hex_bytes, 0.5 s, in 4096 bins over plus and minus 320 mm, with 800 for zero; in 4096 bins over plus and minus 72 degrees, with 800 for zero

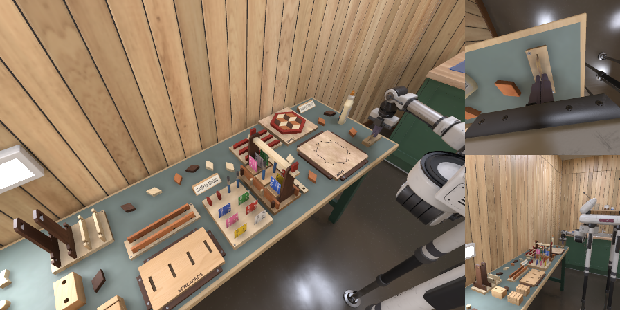R 686 761 850, 1 100 0, 57 -1 -82, 0. Base. Camera 809, -3 72 69, 100 4 0

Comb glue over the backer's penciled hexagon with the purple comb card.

8008007FF8017FB801C82800800800
